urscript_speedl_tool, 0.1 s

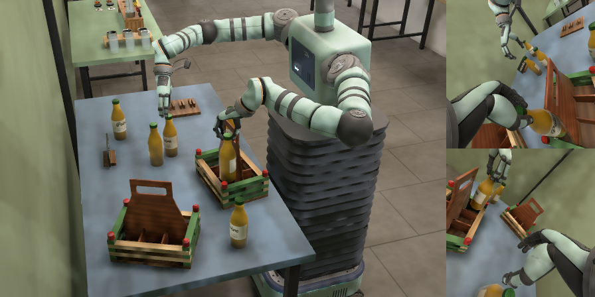R -195 781 1451, 1 100 0, -8 0 -100, 54, tips 12 6 105, 18 72 105, 3 72 105. L 10 778 1275, -2 100 1, 94 2 -34, 16, tips 12 -24 105, 17 -50 105, 3 -54 106. Base. Camera 1019, 0 54 84, 100 1 0

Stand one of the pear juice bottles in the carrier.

speedl(in_tool([-0.128, -0.052, 0.079, 0.00, 0.00, 0.00]), a=5) # right
rq_move(85) # right
set_thumb([0.000, 0.000, 0.000]) # right
set_index([0.000, 0.000, 0.000]) # right
set_middle([0.000, 0.000, 0.000]) # right
speedl(in_tool([0.000, 0.000, 0.000, 0.00, 0.00, 0.00]), a=5) # left
rq_move(253) # left
set_thumb([0.000, 0.000, 0.000]) # left
set_index([0.000, 0.000, 0.000]) # left
set_middle([0.000, 0.000, 0.000]) # left
set_base([0.000, 0.000, 0.00])
